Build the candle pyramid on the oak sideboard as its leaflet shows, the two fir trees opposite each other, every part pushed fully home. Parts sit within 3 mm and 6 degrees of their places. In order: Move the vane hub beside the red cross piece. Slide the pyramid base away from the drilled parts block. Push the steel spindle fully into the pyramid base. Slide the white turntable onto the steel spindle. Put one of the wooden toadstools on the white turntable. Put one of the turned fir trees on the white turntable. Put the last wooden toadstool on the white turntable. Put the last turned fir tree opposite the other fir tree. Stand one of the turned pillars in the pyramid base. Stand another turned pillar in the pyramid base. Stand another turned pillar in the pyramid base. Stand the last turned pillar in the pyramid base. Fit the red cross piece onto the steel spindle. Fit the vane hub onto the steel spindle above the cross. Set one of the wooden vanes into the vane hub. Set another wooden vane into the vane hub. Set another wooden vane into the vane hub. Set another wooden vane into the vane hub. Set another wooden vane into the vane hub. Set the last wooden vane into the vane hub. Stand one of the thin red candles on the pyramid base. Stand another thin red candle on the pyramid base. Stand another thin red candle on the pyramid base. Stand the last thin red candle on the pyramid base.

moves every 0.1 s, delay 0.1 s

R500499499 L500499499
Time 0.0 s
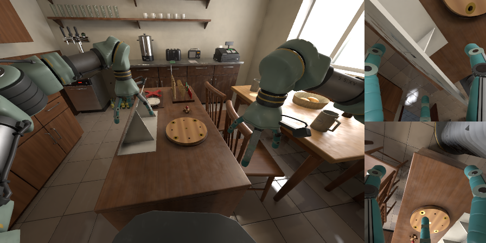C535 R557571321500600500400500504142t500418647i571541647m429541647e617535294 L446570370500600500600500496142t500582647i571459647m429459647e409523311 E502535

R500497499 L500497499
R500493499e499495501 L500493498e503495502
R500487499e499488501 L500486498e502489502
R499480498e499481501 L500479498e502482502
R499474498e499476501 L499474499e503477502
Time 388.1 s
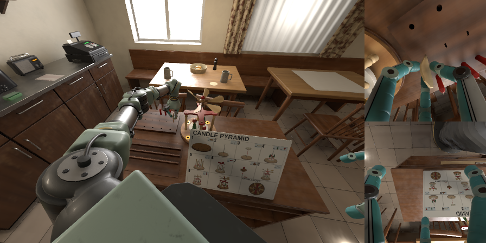C544 R602568269500600500424500564142t500418647i571541647m429541647e634532210 L487645416494600502401494515018t500517647i515491647m485491647e453573356 E540544

L499498498t500494500i495503500m505503500
Lt500494500i495503500m505503500
Lt500499500i499501500m505503500
Lt500500499i500501499m505504499
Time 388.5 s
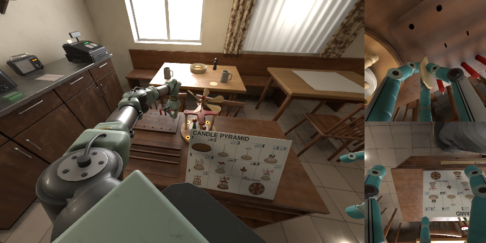C544 R602568269500600500424500564142t500418647i571541647m429541647e634532210 L487645416494600502401494515006t500510648i510494648m490494647e453573356 E540544

Lt500496498i497503498m502502498
Lt500491496i493505496m505504496
Lt500487495i488508494m508506495
Lt500486493i487509492m511508492
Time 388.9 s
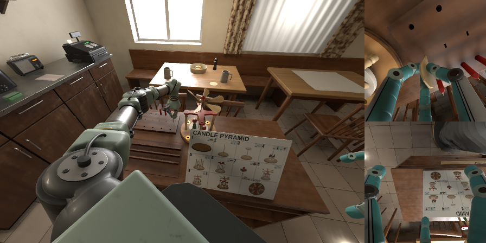C544 R602568269500600500424500564142t500418647i571541647m429541647e634532210 L487645416494600502401494515003t500510647i508494647m493494647e453573356 E540544

Li489509493m511509493
Li490509493
Lt500488494m510509493
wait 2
Li491510493m510510493
hold
L502497499
hold
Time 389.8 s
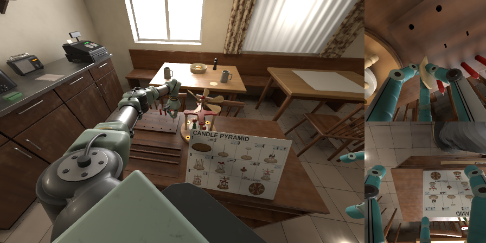C544 R602568269500600500424500564142t500418647i571541647m429541647e634532210 L487645416494600502401494515000t500509647i506495646m494495646e453573356 E540544

hold
hold
L501491498i489508492m511508492
L501484498
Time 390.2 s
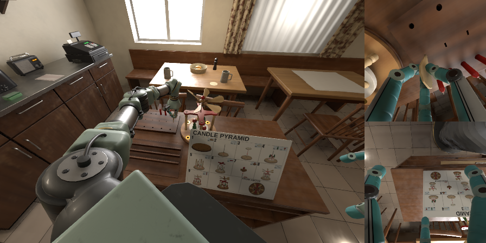C544 R602568269500600500424500564142t500418647i571541647m429541647e634532210 L487644417494600501401494515000t500509648i506495646m494495646e454573356 E540544

L501474498500499499500
L501469498500499498500
L504464497501495493500
L507464496503492488500
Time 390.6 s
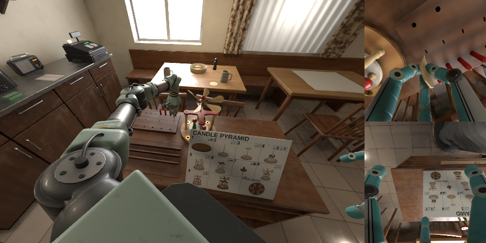C544 R602568269500600500424500564142t500418647i571541647m429541647e634532210 L488636417496600502401496514000t500509648i506495646m494495646e452569357 E540544

L508465495503489484500
L508467495503488482500
L507469494502487482500
L505471493502488482500
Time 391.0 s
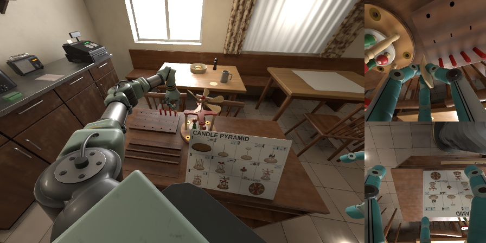C544 R602568269500600500424500564142t500418647i571541647m429541647e634532210 L491624416514599506401514501000t500509648i506495646m494495646e442566355 E540544

L504474492501488482500
L502476491501488481500
L501478491500488481500
L500479490500489481500
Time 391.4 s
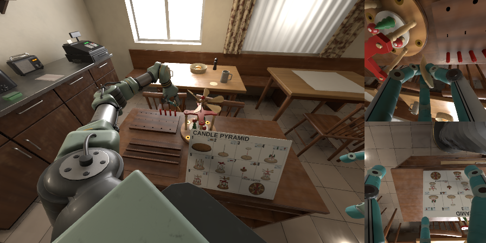C544 R602568269500600500424500564142t500418647i571541647m429541647e634532210 L493616414534593511408536487000t500509648i506495646m494495646e431566352 E540544

L500480489499490481500
L500481487498490481500
L500483486497490480500
L499484485497490480500
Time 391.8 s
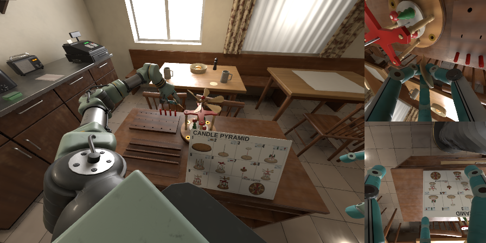C544 R602568269500600500424500564142t500418647i571541647m429541647e634532210 L494609410553583515421555474000t500509648i506495646m494495646e420567347 E540544

L499485485496491480500
L499485484496491480500
L500485482495492480500m511508493
L500486481495492480500
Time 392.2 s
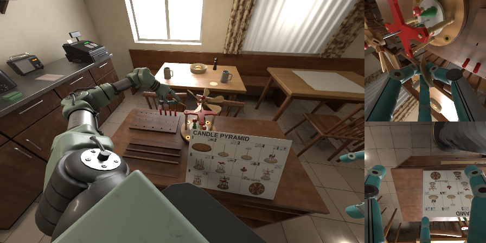C544 R602568269500600500424500564142t500418647i571541647m429541647e634532210 L494604406570569519440571463000t500509648i506495646m494495646e409566340 E540544

L500486480495493480500
L501486479495494480500
L503486479494495481500
L504486479494495482500
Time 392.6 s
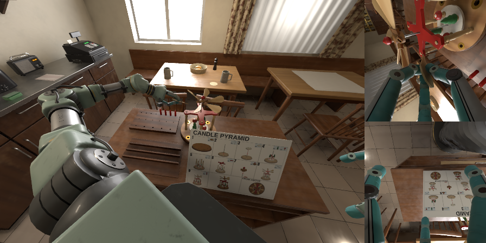C544 R602568269500600500424500564142t500418647i571541647m429541647e634532211 L495599399583552521462580454000t500509648i506495646m494495646e401560334 E540544

L505487479494496483500
L505487479494496484500
L506488480494496484500
L509490483495497486500
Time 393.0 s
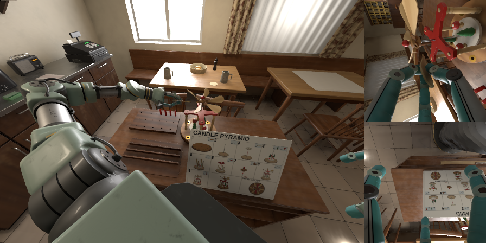C544 R602568269500600500424500564142t500418647i571541647m429541647e634532211 L497594392590536523480582446000t500509648i506495646m494495646e397551331 E540544

L513494488496498489500
L511497493498499493500
hold
hold
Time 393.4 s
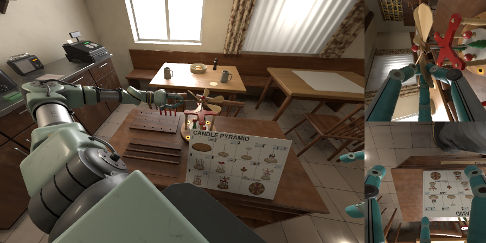C544 R602568269500600500424500564142t500418647i571541647m429541647e634532211 L501592389594526524492581442000t500509648i506495646m494495646e397551331 E540544

hold
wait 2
L499498497
L499499497
hold
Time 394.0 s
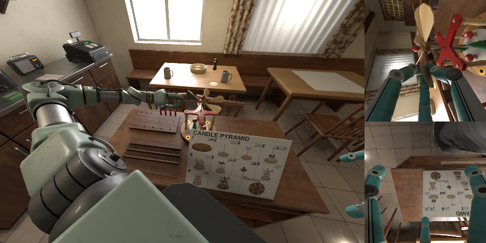C544 R602568269500600500424500564142t500418647i571541647m429541647e634532211 L501592389594526524492581442000t500509648i506495646m494495646e397552331 E540544

L499499497
hold
hold
L500497499499503501500
L501497501498505503500
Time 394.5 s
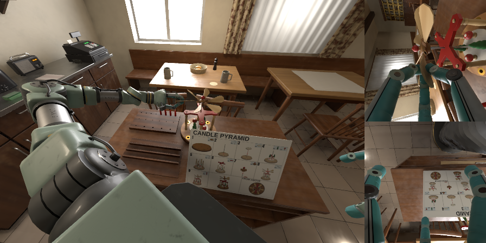C544 R602568269500600500424500564142t500418647i571541647m429541647e634532211 L501592389594526524492581442000t500509648i506495646m494495646e397551331 E540544

L501497503497506504500
L500499503496506504500
L500498503496507504500
L500499503496506504500
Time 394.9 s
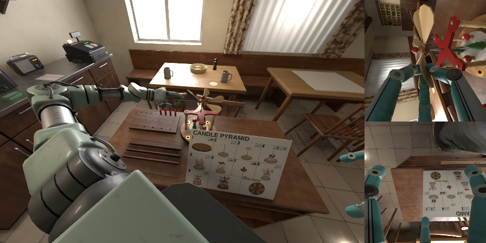C544 R602568269500600500424500564142t500418647i571541647m429541647e634532211 L501592390594530517486579440000t500509648i506495646m494495646e398555332 E540544

L500499502498504504500
hold
L500498498500501501500
hold
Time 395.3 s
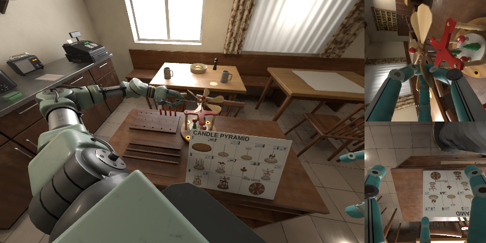C544 R602568269500600500424500564142t500418647i571541647m429541647e634532211 L501592391593534510479576439000t500509648i506495646m494495646e400559333 E540544

hold
L501500498501501499500
L502501499
L504501500501501499500
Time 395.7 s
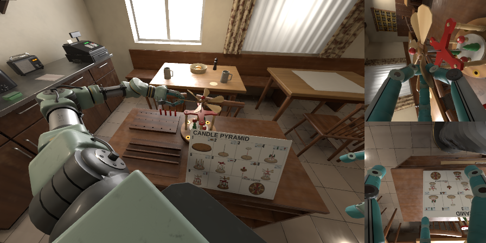C544 R602568269500600500424500564142t500418647i571541647m429541647e634532211 L501592391593534510478576439000t500509648i506495646m494495646e400559334 E540544

L505500500
L505500500
L505500499
L505500499
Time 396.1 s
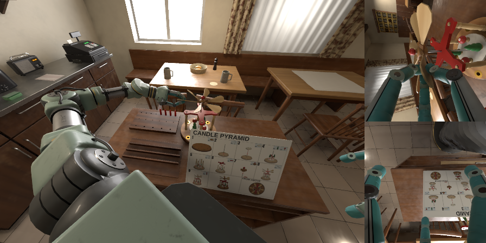C544 R602568269500600500424500564142t500418647i571541647m429541647e634532211 L503593392594533509478577440000t500509648i506495646m494495646e401562334 E540544

L504499498501500500500
L503499498
hold
hold
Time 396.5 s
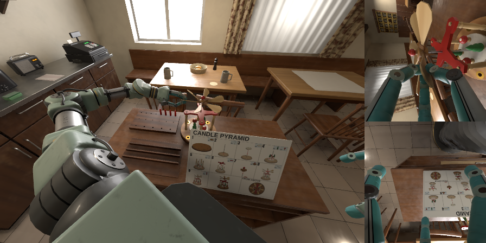C544 R602568269500600500424500564142t500418647i571541647m429541647e634532211 L505593392594533509478577440000t500509648i506495646m494495646e402563335 E540544

hold
L502499499
L504500499
L506500499
L506500499
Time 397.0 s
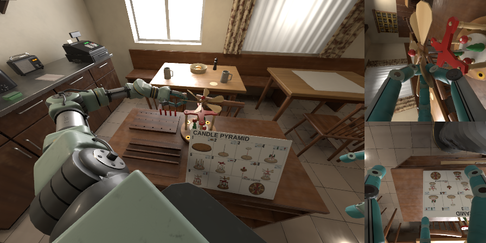C544 R602568269500600500424500564142t500418647i571541647m429541647e634532211 L506594392594533509478577440000t500509648i506495646m494495646e403564335 E540544

L504499499
L503499499i489508493
Lt500493495i494505495m506505495
Lt500502498i503500499m497500499
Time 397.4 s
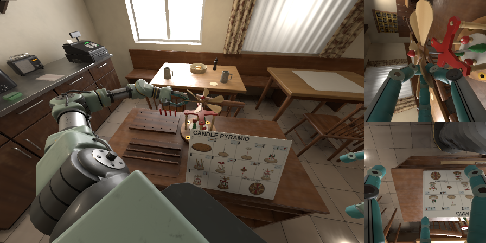C544 R602568269500600500424500564142t500418647i571541647m429541647e634532211 L507594393594533509478577440000t500509648i506495646m494495646e403565336 E540544

Lt500508499i509497500m492497500
Lt500508499i509497501m491497501
Lt500507500
Lt500503500m496498501
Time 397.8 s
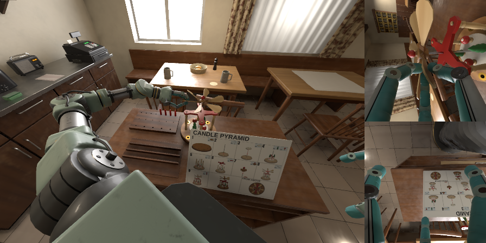C544 R602568269500600500424500564142t500418647i571541647m429541647e634532211 L507594393594533509478577440013t500515646i512493646m488493646e404565336 E540544

hold
Lt500499500
hold
hold
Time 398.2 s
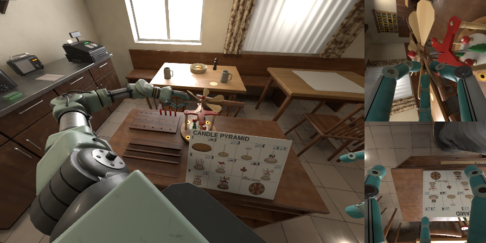C544 R602568269500600500424500564142t500418647i571541647m429541647e634532211 L508594393594533509478577440020t500518646i515492646m485491647e404565336 E540544

hold
L489495497
L478492497t500505500i504497500m496498500
L468492502501499504500
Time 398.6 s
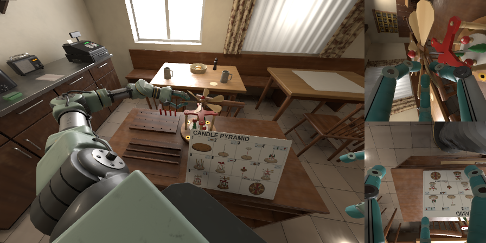C544 R602568269500600500424500564142t500418647i571541647m429541647e634532211 L507594393594533509478577440019t500517646i515492646m485491647e403565336 E540544

L465498511502497508500m497498500
L468508523504495513500
L474519534506494517500
L481530540506494520500
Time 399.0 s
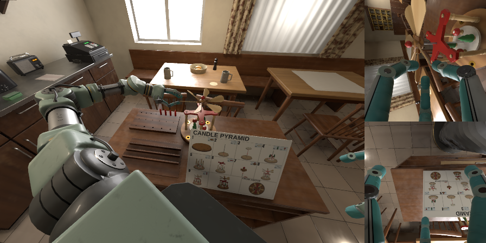C544 R602568269500600500423500564142t500418647i571541647m429541647e634532211 L495594397591540513474577441028t500522646i519489646m481489647e400558334 E540544

L487537542506493521500
L490543541506493522500
L492547538506493522500
L493550535506494522500
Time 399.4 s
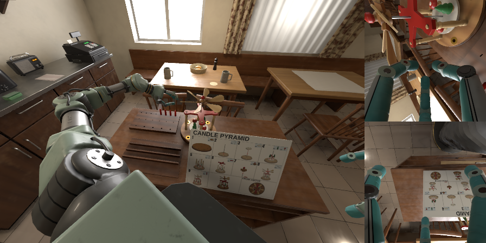C544 R602568269500600500424500564142t500418647i571541647m429541647e634532211 L489607412577560523460573444028t500522646i519489646m481489647e406566338 E540544

L493552532505494522500
L490553527505494522500
R500499498 L488551521505494521500
L490544516504496517500
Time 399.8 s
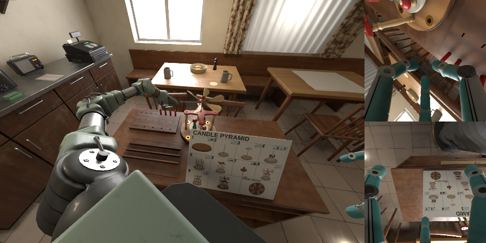C544 R602568269500600500424500564142t500418647i571541647m429541647e634532210 L486626424557576531446564445028t500522646i519489646m481489647e418573344 E540544

L494535511503497512500
L498520506502498507500
hold
L500501499
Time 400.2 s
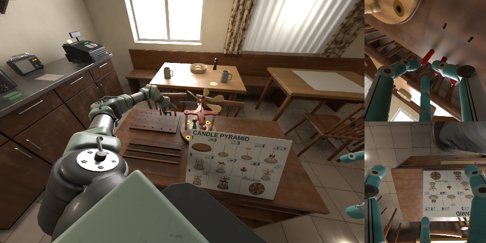C544 R602568269500600500424500564142t500418647i571541647m429541647e634532210 L483640430543583536438556445028t500522646i519489646m481489647e425578346 E540544

hold
hold
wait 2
L501498499
hold
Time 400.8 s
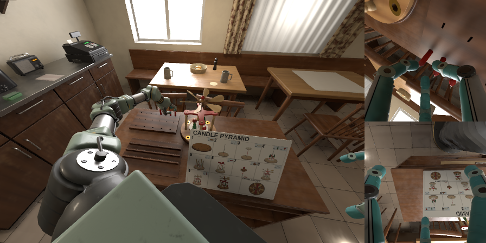C544 R602568269500600500424500564142t500418647i571541647m429541647e634532210 L483641430541583537438556445028t500522646i519489646m481489647e425578347 E540544

hold
hold
L504504502
L507511505500501500500
L510517508
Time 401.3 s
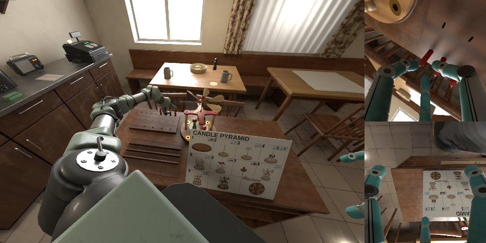C544 R602568269500600500424500564142t500418647i571541647m429541647e634532210 L483641430541583537438556445028t500522646i519489646m481489647e426579347 E540544

L511518508
L510516507
L507512504
L503506502
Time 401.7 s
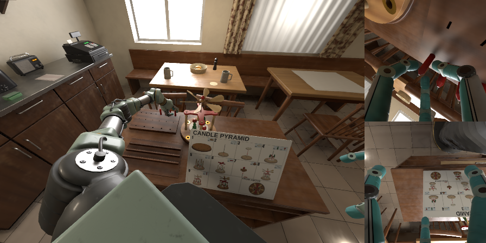C544 R602568269500600500424500564142t500418647i571541647m429541647e634532210 L487648434542583536437555445028t500522646i519489646m481489647e434583349 E540544

hold
hold
L500498498t500497500i497502500m504502500
Lt500489500i490506500m510506500
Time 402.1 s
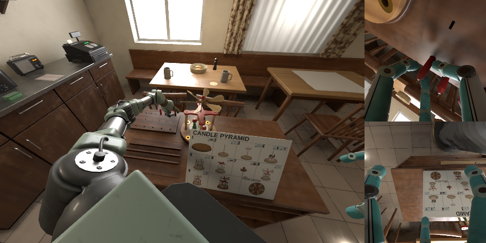C544 R602568269500600500424500564142t500418647i571541647m429541647e634532210 L488650435542583536437556445028t500522646i519489646m481489647e437584349 E540544

Lt500489500
Lt500497499i496502498m504503498
Lt500496497i493504495m508505495
L500498498t500493496i489506493m511506493
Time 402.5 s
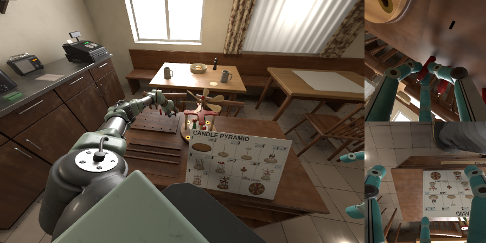C544 R602568269500600500424500564142t500418647i571541647m429541647e634532210 L488650435542583537437556445013t500514647i513492647m488493647e437584349 E540544

Li490506495
Li491505496
hold
hold
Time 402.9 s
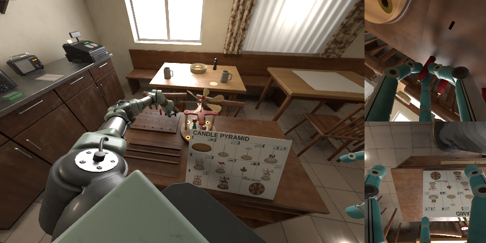C544 R602568269500600500424500564142t500418647i571541647m429541647e634532210 L488650434542583536437555445011t500514646i512493646m489494646e437584349 E540544

hold
hold
L500497499
hold
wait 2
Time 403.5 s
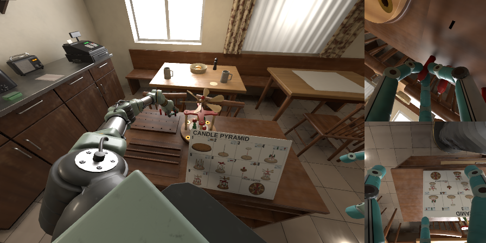C544 R602568269500600500424500564142t500418647i571541647m429541647e634532210 L488650435542583536437555445011t500514646i512493646m489494646e437584349 E540544

L501491498
L501484498
L501474497500501500500
L503470495500503501500m509504496
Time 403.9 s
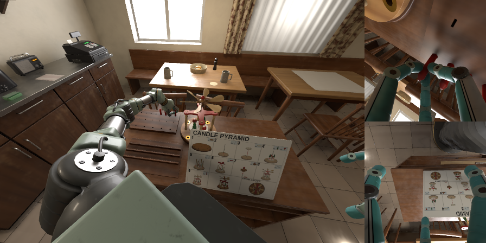C544 R602568269500600500424500564142t500418647i571541647m429541647e634532210 L488647435542583536437555445011t500514646i512493646m489494646e436583349 E540544

L511475490500509502500
L518486485499516504500
L523493481498520505500
L525496480498522505500
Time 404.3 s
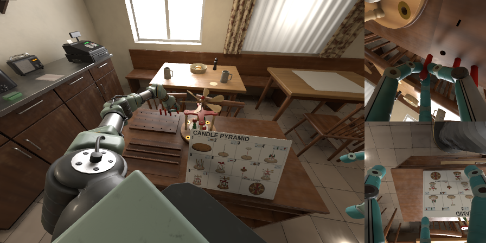C544 R602568269500600500424500564142t500418647i571541647m429541647e634532210 L492640431543585530429553453010t500513645i512494646m489494646e434579350 E540544

L525496480499522504500
L525497480499522504500
L524497479499522503500
L524496479498522503500
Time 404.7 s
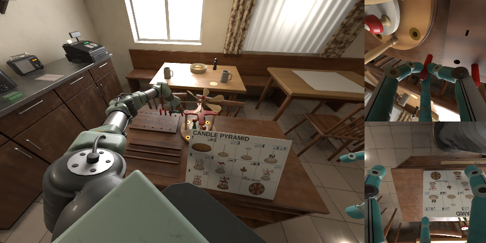C544 R602568269500600500424500564142t500418647i571541647m429541647e634532210 L501640424545588517417548473010t500513645i512494646m489494646e439578352 E540544

L525497479498523502500
L524497481498522501500
L520503483499518500500
L514508487500513500500
